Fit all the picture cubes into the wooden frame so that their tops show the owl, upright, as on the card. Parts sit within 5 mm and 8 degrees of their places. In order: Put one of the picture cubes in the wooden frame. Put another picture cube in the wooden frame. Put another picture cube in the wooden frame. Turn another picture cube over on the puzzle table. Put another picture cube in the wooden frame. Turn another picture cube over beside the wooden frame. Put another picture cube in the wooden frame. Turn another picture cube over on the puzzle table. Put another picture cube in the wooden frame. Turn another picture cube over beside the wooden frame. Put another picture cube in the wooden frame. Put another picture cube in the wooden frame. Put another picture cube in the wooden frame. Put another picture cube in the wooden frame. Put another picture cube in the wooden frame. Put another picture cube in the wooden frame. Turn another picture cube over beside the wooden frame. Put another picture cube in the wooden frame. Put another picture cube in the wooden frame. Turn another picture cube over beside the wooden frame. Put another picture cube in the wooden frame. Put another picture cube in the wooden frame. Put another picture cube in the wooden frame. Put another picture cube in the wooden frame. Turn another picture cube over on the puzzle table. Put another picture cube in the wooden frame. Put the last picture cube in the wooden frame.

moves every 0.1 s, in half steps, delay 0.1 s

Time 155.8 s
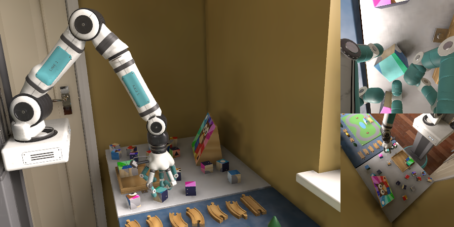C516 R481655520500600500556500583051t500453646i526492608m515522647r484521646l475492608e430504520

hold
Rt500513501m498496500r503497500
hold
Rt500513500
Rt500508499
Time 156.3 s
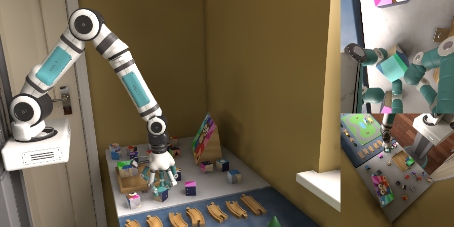C516 R481655520500600500556500583039t500465647i526492608m514519647r486519646l475492608e430504520

Rt500507499r501499500
Rt500510498m498498499r501498500
Rt500512498m498497498r501496500
Rt500513496m498495498r502494499
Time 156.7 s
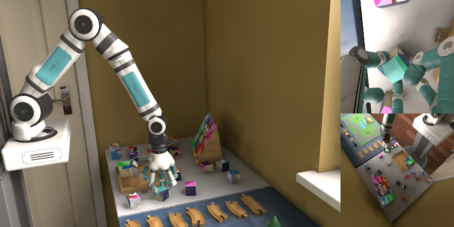C516 R481654520500600500556500583038t500469648i526492608m513521647r486521648l475492608e430504520

Rt500513495m498492497r502492498
Rt500512494m498490496r503489496
Rt500512493m498487495r503487494
hold
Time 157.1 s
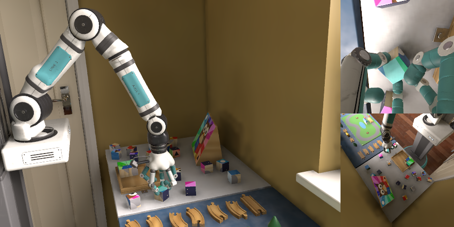C516 R482655520500600500556500583037t500469647i526492608m513520647r487520648l475492608e430504520

R497496499
R499480498
R498458501
R493424512503496501500
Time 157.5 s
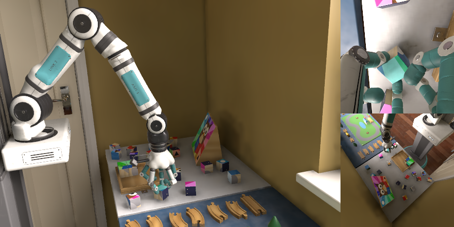C516 R481651520500600500556500583036t500468647i526492608m513519647r487519647l475492608e427501520

R486402530504492499500
R471418569510474501500
R456452605519456504500
R451478623525444502500
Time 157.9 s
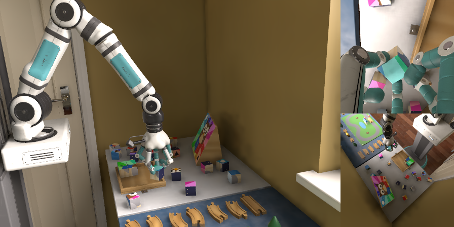C516 R476635534499600507541494591036t500468647i526492608m513518647r487519647l475492608e414492524

R449490627529440500500
R446496626531438496500
R446500626532440494500
R449508622531446492500
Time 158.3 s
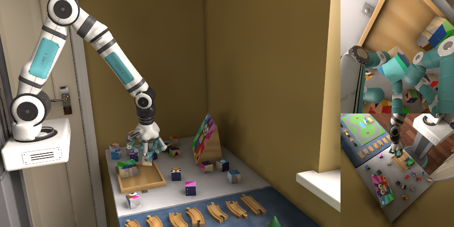C516 R464633561493596526498474597036t500468647i526492608m513518647r487518647l475492608e410491530

R455514613525454491500
R466520582517472493500
R479520548509488496500
R490514518
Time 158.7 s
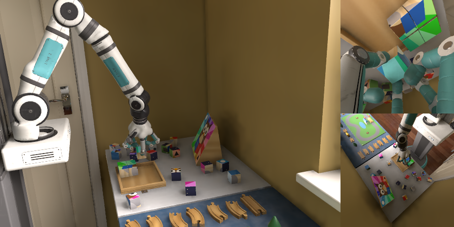C516 R457637579491593536476463590036t500468647i526492608m513518647r487518647l475492608e412493537

hold
hold
hold
R499506503497500499500
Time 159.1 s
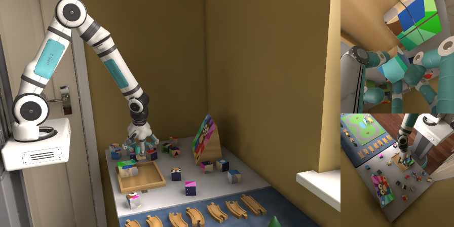C516 R457638580491593536476463590036t500468647i526492608m513518647r487518647l475492608e412493537

R499518506493500500500
R496534505493500500500
R497546502493500500500
R498546501
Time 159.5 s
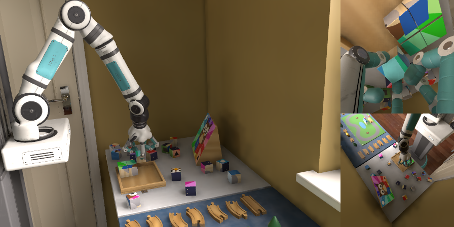C516 R456645581491595531476467591036t500468647i526492608m513518647r487518647l475492608e417497541

R497538499
R493524500
R491512501
R494506502
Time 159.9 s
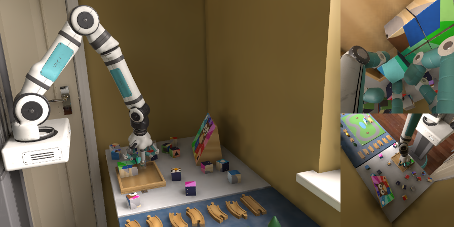C516 R456651582491595531476468592036t500468647i526492608m513518647r487518647l475492608e421500544

R497504499
hold
hold
Rt500489500m502502500r498502500
Rt500487500m503504500r497504500
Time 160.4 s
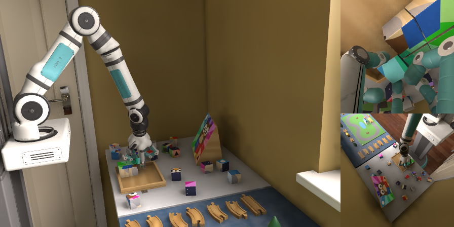C516 R455652582491595531476468592037t500466647i526492608m513518647r487518647l475492608e421500544

Rt500487499m504506500r496505500
Rt500488500m502503500r498503500
Rt500497500m499500500r501500500
R497498499t500501501m498498500r502498500
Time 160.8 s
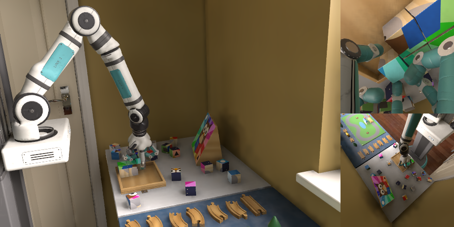C516 R455652582491595531476468592053t500451646i526492608m516523647r484522647l475492608e421500544

Rt500504501
Rm499498500
hold
hold
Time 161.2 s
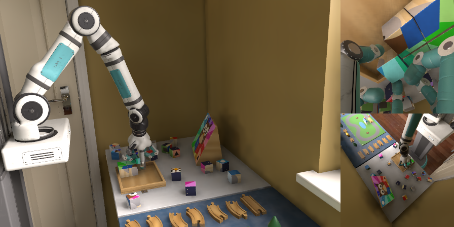C516 R455652582491595531476468592048t500455647i526492608m515521647r486521647l475492608e421500544

R500498500
R499496503
R496494508
R495488510
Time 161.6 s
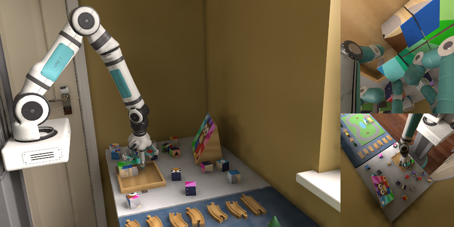C516 R455651583491595531476468592047t500455647i526492608m515520647r486520647l475492608e421500545

R496466508
R498446511t500499499m501501500r499500500
R501450545493500497500r499501500
R504470583485502495500t500498500
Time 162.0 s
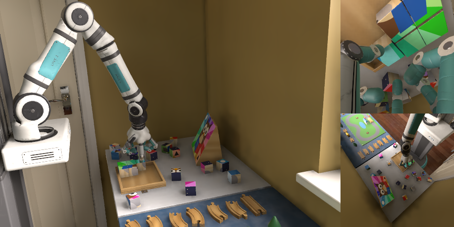C516 R455643588492595529476470592048t500454647i526492608m515521647r485520647l475492608e414496544

R507492603481502493500t500499500
R507502603480502492500
R508496607481506493500
R506488611483512492500
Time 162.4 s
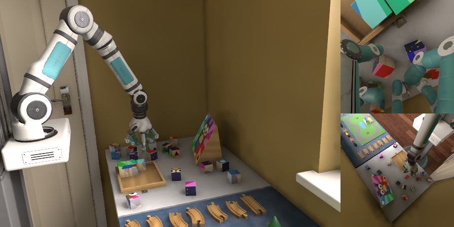C516 R456642610497599515476485596050t500453647i526492608m515521647r485521647l475492608e412500558

R505486602487516484500
R499488587491516475500
R496490567495514467500
R496496555497512466500
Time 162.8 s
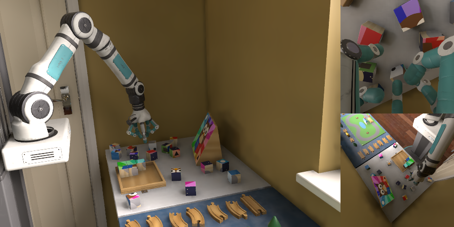C516 R457640629515599506485496599050t500453647i526492608m515521647r485521647l475492608e406504569

R496500548500510467500
R496502548500508467500
R496502553501508466500
R496506555501510466500
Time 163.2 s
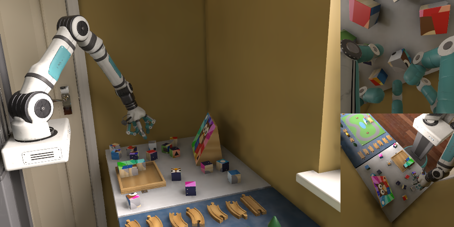C516 R457641640538592504491499600050t500453647i526492608m515521647r485521647l475492608e401507577

R495516547502506475500
R498522533502504484500
R500514514
hold
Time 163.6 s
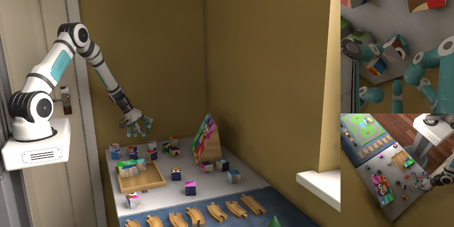C516 R457644648550587503494500600050t500453647i526492608m515521647r485521647l475492608e399513584

hold
R499498496
hold
hold
R503506498
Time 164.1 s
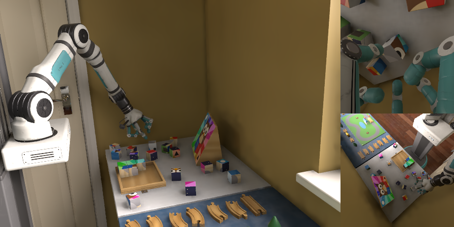C516 R457644648550587503494500600050t500453647i526492608m515521647r485521647l475492608e399513584

R508514497
R512526497
R517534496
R519538497
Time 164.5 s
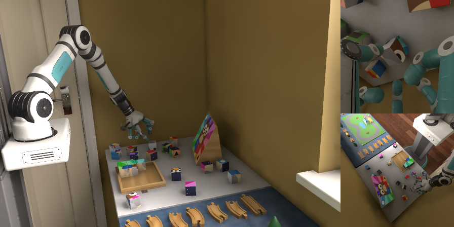C516 R459649648550587503494499600050t500453647i526492608m515521647r485521647l475492608e401517586

R519532497
R515524497
R509516496500500500500
R505508497
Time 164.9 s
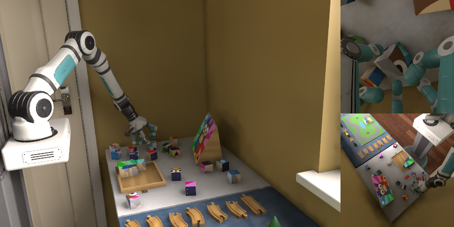C516 R463656648550587503494500600050t500453647i526492608m515521647r485521647l475492608e404522588

hold
R499498498
hold
Rt500511500m498497500r502497500
Rt500514500
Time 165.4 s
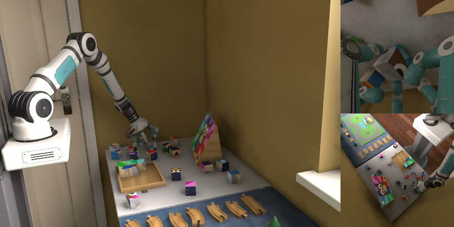C516 R463657648550587503494500600050t500454647i526492608m515521647r485521647l475492608e404522588

Rt500514500
hold
Rt500507499m499498500
Rt500509498m498497499r501497499
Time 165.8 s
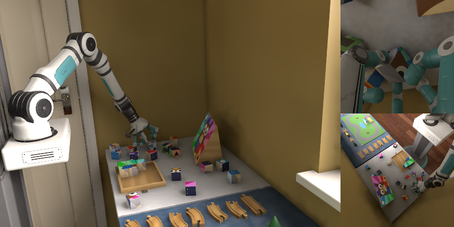C516 R463656648550587503494500600038t500467647i526492608m514520648r486520647l475492608e404522588

Rt500511497m497495498r502496499
Rt500512496m497493497r502494498
Rt500512495m497491496r503492497
Rt500512495m497489495r504490496
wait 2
R499480498
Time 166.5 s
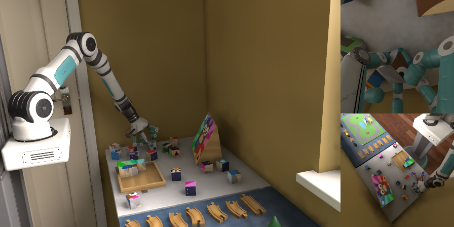C516 R463657648550587503494500600036t500469647i526492608m513520647r487519647l475492608e404522588

R499458496
R507426488501500502500
R517410475503502508500
R534434454507512522500
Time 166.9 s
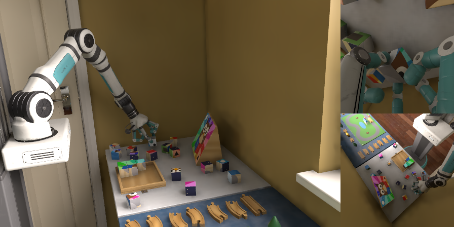C516 R464646646549587503494499600036t500469647i526492608m513520647r487519647l475492608e403513581

R550474434512522533500
R555498431516530540500
R552500433517536541500
R556496421519548543500
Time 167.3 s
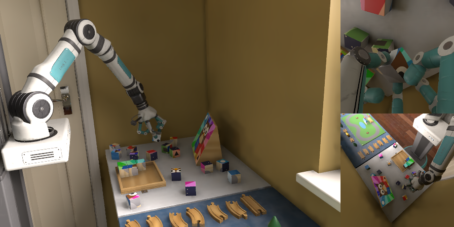C516 R474641634527596505513491599036t500469647i526492608m513520647r487519647l475492608e413510571

R562490405521558543500
R559486400527558545500
R550486405532554546500
R541492413540546553500
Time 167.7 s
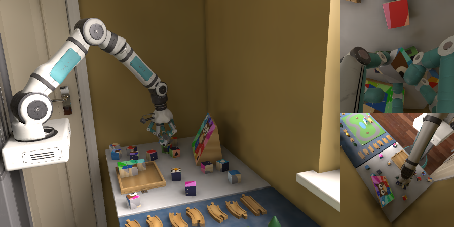C516 R486639615499599517554486583036t500469647i526492608m513520647r487519647l475492608e426510557

R534500418548540559500
R535512418551534563500
R533528419549528561500
R521558441536518544500
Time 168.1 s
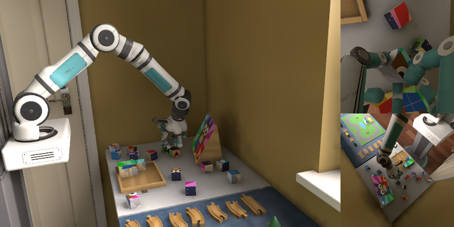C516 R493640598469580551579492560036t500469647i526492608m513520647r487519647l475492608e444523542

R509582470520508523500
R498572494
R496546498
R497522499
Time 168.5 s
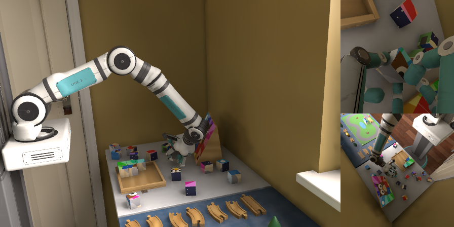C516 R495654593460567563583498555036t500469647i526492608m513520647r487519647l475492608e452538539

R499512498
hold
R499500498
hold
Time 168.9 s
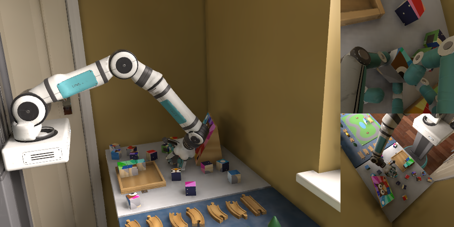C516 R495657593460567563583498555036t500469647i526492608m513520647r487519647l475492608e453539539

hold
Rt500490500m502502500r498502500
Rt500488499m503504500r497504500
Rt500490498m504505500r496505500
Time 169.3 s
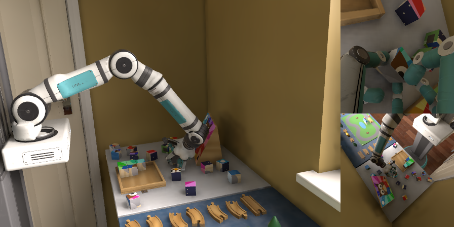C516 R495657593460567563583498555042t500462647i526492608m514520647r486520647l475492608e453539539

Rt500487499m502503500r498503500
Rt500492500m500499500r500500499
Rt500496501
Rt500501501
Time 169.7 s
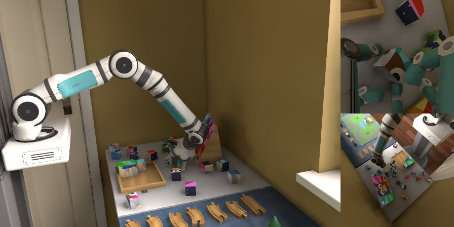C516 R495657593460567563583498555052t500452647i526492608m516522647r484522646l475492608e453539539

Rt500502500r500499500
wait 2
R505484490
R512470482496500498500
R510460489476500485500
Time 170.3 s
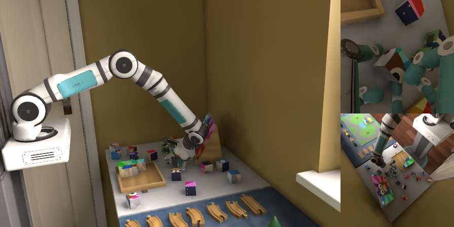C516 R496655592461568562584498555051t500453646i526492608m516521647r484522647l475492608e452537538

R501460504453500471500
R492462517437500462500
R489472519433500460500
R492478520437500462500
